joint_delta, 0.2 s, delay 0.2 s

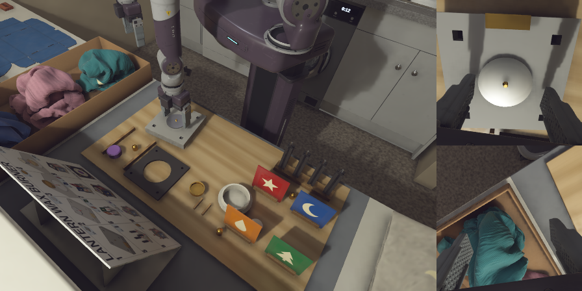R joints 21 23 25 125 -1 7 -21, 313 -290 206, 0 0 -100, 0 100 0, 94. L joints -33 46 40 94 18 1 36, 321 17 61, -1 0 -100, -35 94 0, 80. Torso joints 826. Base. Camera 595 617 720, -39 -50 -78, -83 56 6

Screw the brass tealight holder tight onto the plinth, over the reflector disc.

R500500500500500500501500 L666428572499467502458482 B500500500
